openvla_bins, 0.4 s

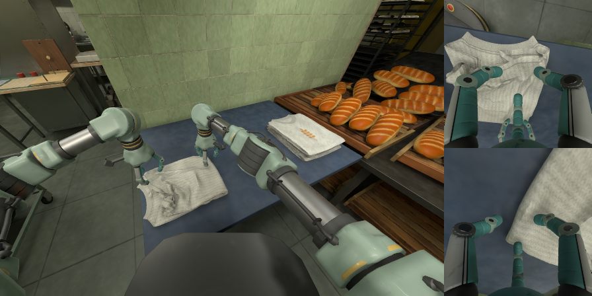R -71 47 723, 0 73 68, -90 29 -32, 62, tips 0 -39 147, 34 19 147, -34 19 147. L -288 100 584, 0 74 68, -90 -30 32, 62, tips 0 39 147, 34 -19 147, -34 -19 147. Base. Head 0 42. Camera 561, 0 -74 -67

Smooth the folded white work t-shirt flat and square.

132 122 110 128 128 128 110 128 128 128 128 128 128 128 128 128 151 135 120 128 133 132 111 128 128 128 128 128 128 128 128 128 128 128 128 128 128
